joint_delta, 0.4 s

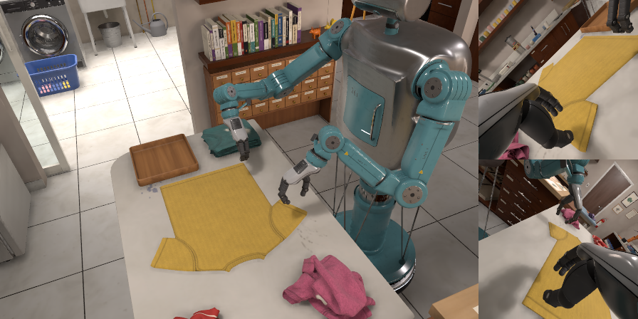R joints 52 21 -30 76 69 -89 -58, 535 -137 82, -1 0 -100, 7 100 0, 42, tips 15 18 124, 21 75 125, 4 75 125. L joints 24 13 -26 123 3 -98 29, 467 147 83, -1 -1 -100, -100 0 1, 42, tips 15 -18 124, 21 -75 125, 4 -75 126. Torso joints 301. Base. Camera 881 906 899, -24 -75 -61, -93 35 -7

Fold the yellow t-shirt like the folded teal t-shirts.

R504514505549508491527500t500500500i500500500m500500500 L504483511532481472479499t500500500i500500500m500500500 T470
